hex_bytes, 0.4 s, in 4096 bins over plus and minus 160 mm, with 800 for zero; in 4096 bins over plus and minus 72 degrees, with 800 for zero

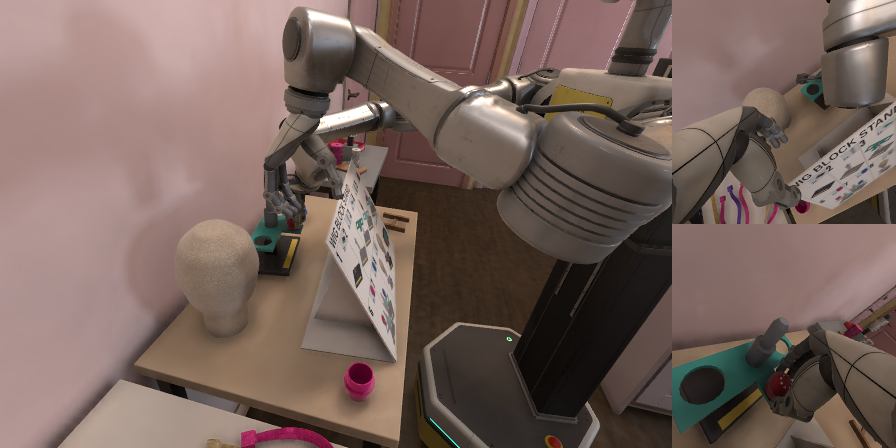R -89 434 760, -2 100 1, -34 -2 94, 34, tips 14 25 134, 26 76 136, 6 75 135, -11 69 131. L -25 246 507, 45 89 -10, 87 -46 -20, 69, tips 12 -8 134, 25 -93 136, 7 -93 135, -11 -94 131. Base. Camera 558, 3 50 86, 100 -5 0

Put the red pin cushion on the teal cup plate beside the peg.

8058087FA800800800A4B7FC7CC7FB8028217F180081E80C80081D80080080080080080080054E800800800800800800800800800800800800800800800
